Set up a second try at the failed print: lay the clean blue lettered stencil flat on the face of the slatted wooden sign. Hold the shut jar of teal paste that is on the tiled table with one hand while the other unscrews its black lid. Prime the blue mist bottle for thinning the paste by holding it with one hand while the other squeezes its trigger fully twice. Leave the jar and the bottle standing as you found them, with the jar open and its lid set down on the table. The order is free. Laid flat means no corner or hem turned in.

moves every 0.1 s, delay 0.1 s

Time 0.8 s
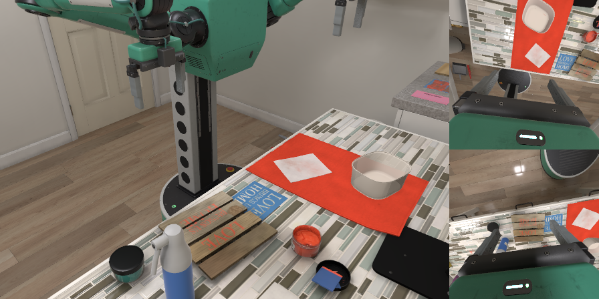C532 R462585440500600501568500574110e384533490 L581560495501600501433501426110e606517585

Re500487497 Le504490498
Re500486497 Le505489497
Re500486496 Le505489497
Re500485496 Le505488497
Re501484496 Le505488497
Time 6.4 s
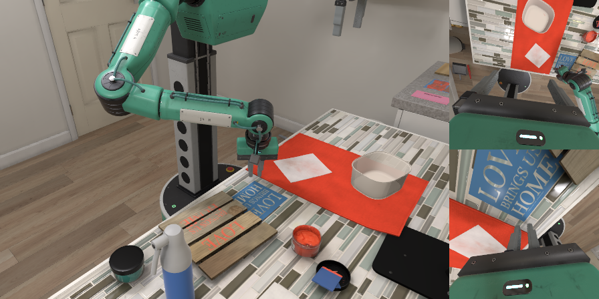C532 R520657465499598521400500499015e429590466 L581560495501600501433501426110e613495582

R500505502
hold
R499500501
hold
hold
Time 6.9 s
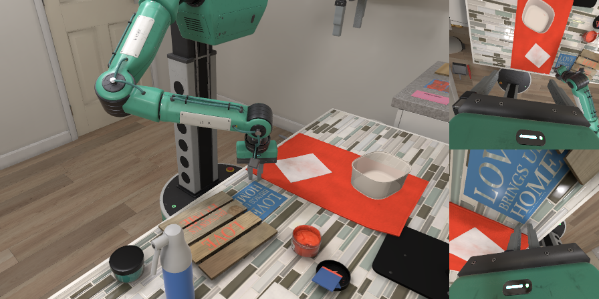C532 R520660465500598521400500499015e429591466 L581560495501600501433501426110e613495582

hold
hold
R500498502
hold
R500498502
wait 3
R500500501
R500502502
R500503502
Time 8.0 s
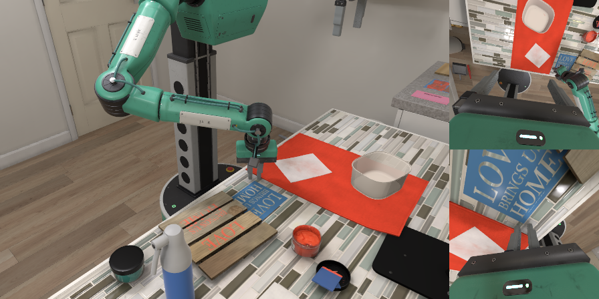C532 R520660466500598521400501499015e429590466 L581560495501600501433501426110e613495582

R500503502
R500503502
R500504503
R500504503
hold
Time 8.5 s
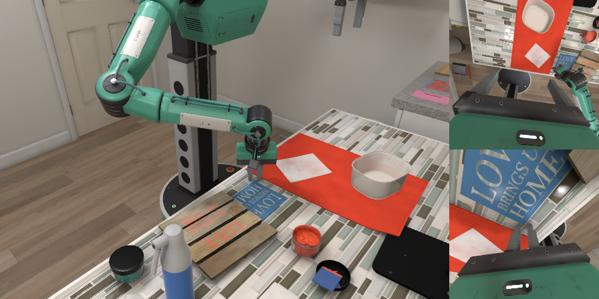C532 R520662466500598521400501499015e429591467 L581560495501600501433501426110e613495582

R500504503501500500500
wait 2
R499504502
hold
R500503501500500500485
hold
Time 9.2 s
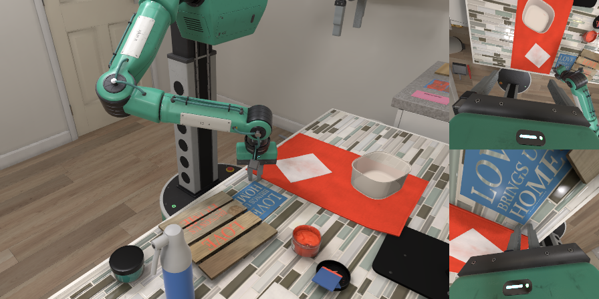C532 R520662466500598521400500499015e430591467 L581560495501600501433501426110e613496582

hold
hold
R502503501
hold
R502502501
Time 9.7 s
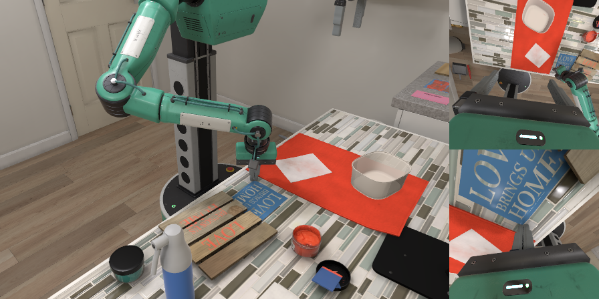C532 R520662466499598521400499499001e430591467 L581560495501600501433501426110e613496582

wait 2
R501498500
R502497500
R501492500
R500487500
R499487500
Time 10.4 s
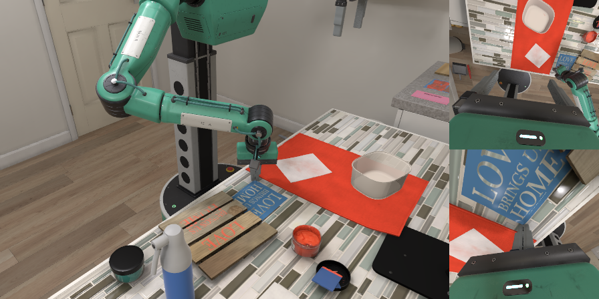C532 R521661465500598521400500499000e430591466 L581560495501600501433501426110e613496582

R500491500 L500499502
R500495501
hold
hold
hold
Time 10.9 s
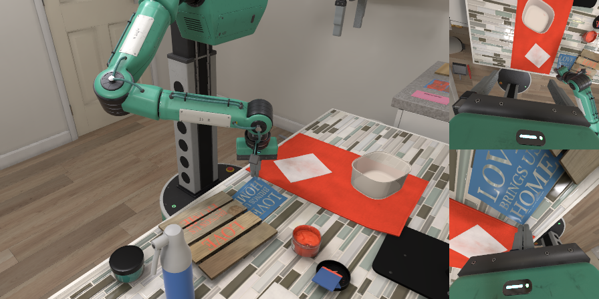C532 R520657465500598521400500499000e429589466 L581560495501600501433501426110e613495582

R500496500
R501492499
R502487497 L500499502
R502483496
R503480495
R504478495
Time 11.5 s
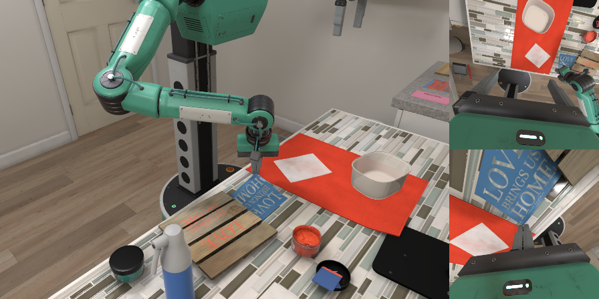C532 R521653463500598521400500499000e429588465 L581560495501600501433501426110e613495582

R504477495
R504476495
R505475495
R505475493
R505474491
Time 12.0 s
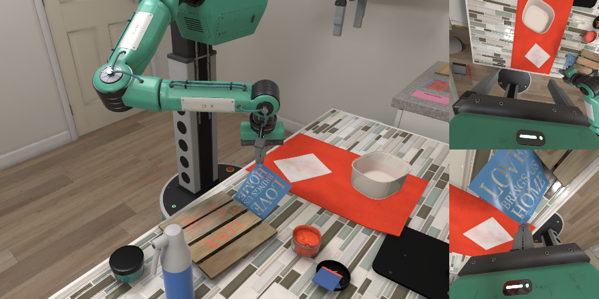C532 R523641460500598521400500499000e431585462 L581560495501600501433501426110e613495582

R504474489
R502473486
R501473484
R500472483
R499473483
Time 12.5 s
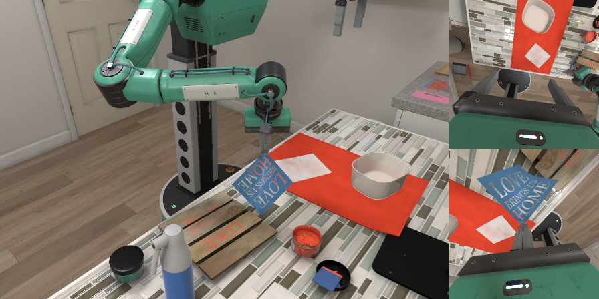C532 R525628453500598521400500499000e434580459 L581560495501600501433501426110e613495582

R496472483
R493471483
R487472483
R483474482
R479479479
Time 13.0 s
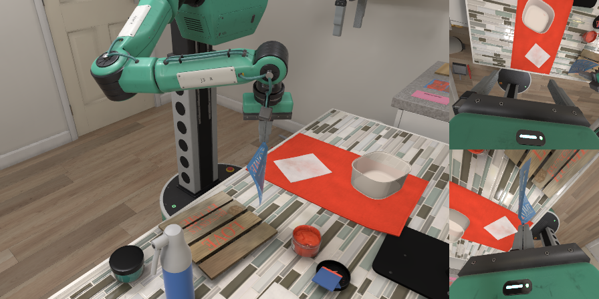C532 R522614443500598521400500499000e433574456 L581560495501600501433501426110e613495582

R477488476
R474495473
R472499472
R472500472
R472500471
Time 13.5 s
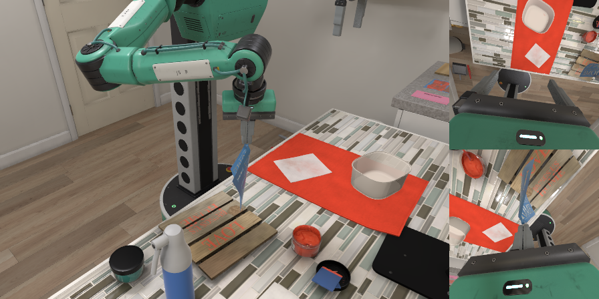C532 R510608429500598521400500499000e426568456 L581560495501600501433501426110e613495583

R472500471
R472500472
R474500474
R477500477
R481499481
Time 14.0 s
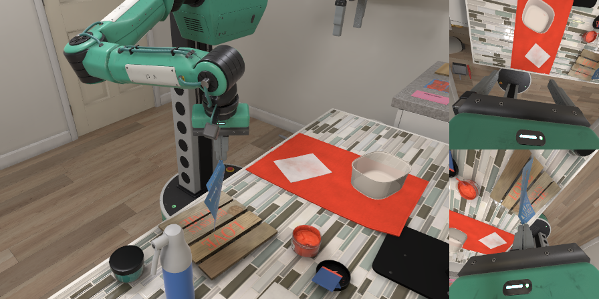C532 R495609414500598521400500499000e420564457 L581560495501600501433501426110e613495583

R485499485
R490499491
R494499495
hold
hold
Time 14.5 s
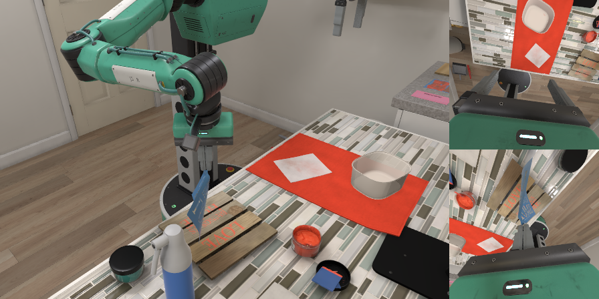C532 R488610406500598521400500499000e419563457 L581560495501600501433501426110e613495583

hold
hold
R500499501500500499500
hold
hold
hold
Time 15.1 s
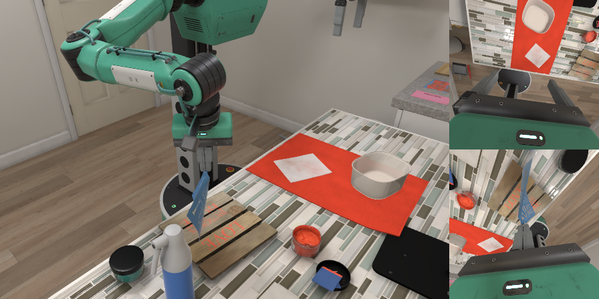C532 R488610406501598521400501499000e419563457 L581560495501600501433501426110e613495583

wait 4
R499499502500498500500
R499500503500497500500
R498501503500495500500
R497502504500492500500
R496504504499489500500
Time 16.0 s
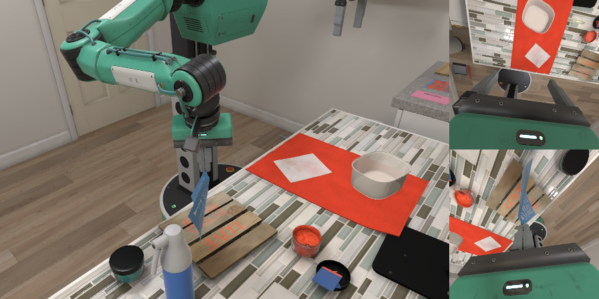C532 R488610406500598521400501493000e419563458 L581560495501600501433501426110e613495583

R495505505499488500500
R495505505500487500500
R495506505500487500500
R495506505500487500500
R495505505499487500500
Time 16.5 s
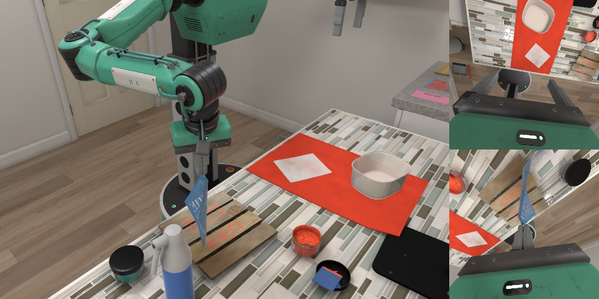C532 R485614408495598520404501471000e418563458 L581560495501600501433501426110e613495583

R495504504499488500500
R496503504500490500500
R497503504500492500500
R498502503500494500500
R498501503500496500500
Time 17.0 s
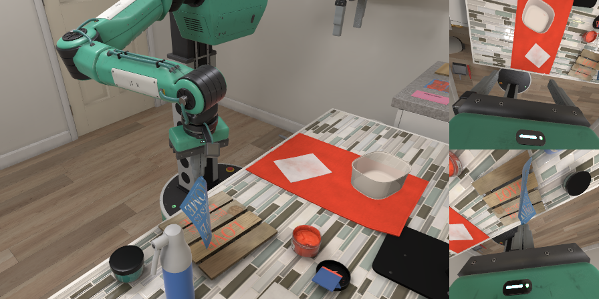C532 R483616409491598519411501454000e416563459 L581560495501600501433501426110e613495583

R499500502500497500500
hold
hold
hold
hold
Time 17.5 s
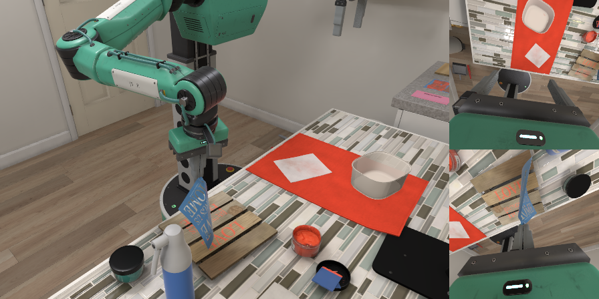C532 R483617409491598519413501451000e416563459 L581560495501600501433501426110e613495583

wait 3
R499501503
R498504505499500501500
R496506508498500501500
R495507509497500499500
R494507510496500498500
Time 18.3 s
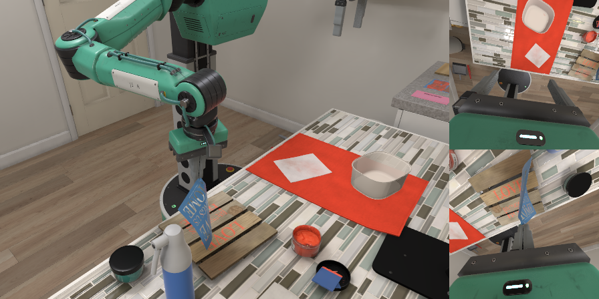C532 R483618410490598518413500451000e415562460 L581560495501600501433501426110e613495583

R495506511496500498500
R495505511496500498500
R495506511496500497500
R495506510495500497500
R495506511496500497500
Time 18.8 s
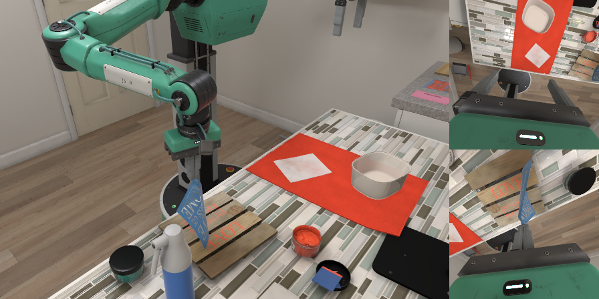C532 R480623416494599510413500451000e406558463 L581560495501600501433501426110e613495583

R495506510496500498500
R496506508496500498500
R498504506
R498501505499500499500
hold
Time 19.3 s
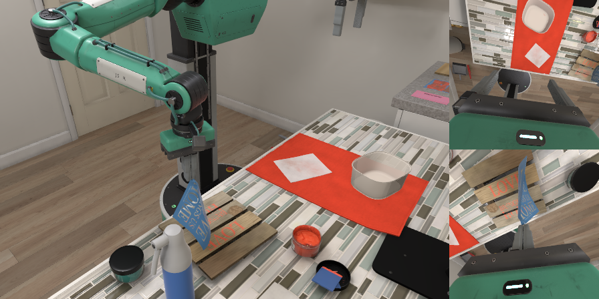C532 R477626420497600504413499451000e401552465 L581560495501600501433501426110e613496583

R499499502
hold
hold
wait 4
R501500503499501500500
R502501505499502500500
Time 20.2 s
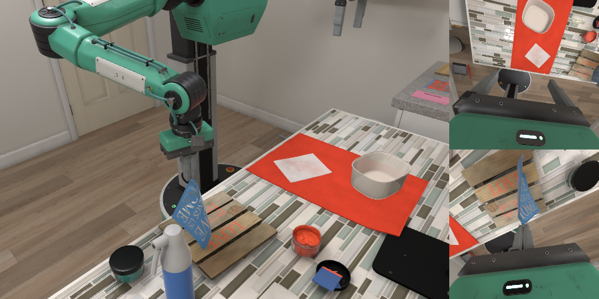C532 R477627420498600503413500451000e400552466 L581560495501600501433501426110e613496583

R503504509500503500500
R503506511500504500500
R502508512500504500500
R501509511500504500500
R501510510501503500500
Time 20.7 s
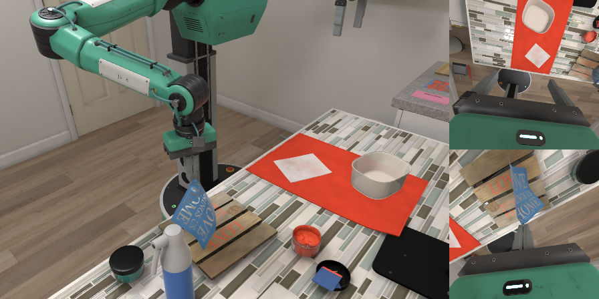C532 R478630424498600503410499456000e400552466 L581560495501600501433501426110e613496583

R502510510502502501500
R504510509503501501500
R505509508504500502500
R504506507503500502500
R503503505502500501500
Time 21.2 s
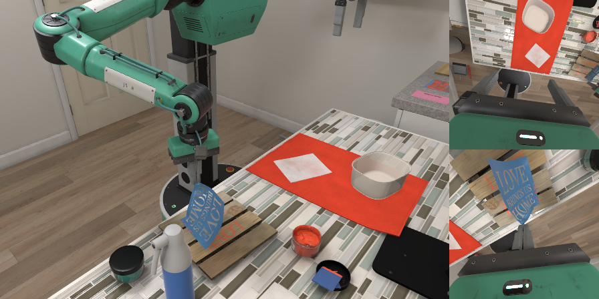C532 R480636428496600508409500458000e402556466 L581560495501600501433501426110e613496583

hold
hold
hold
R501500502
R504502504
R508505507501500500500
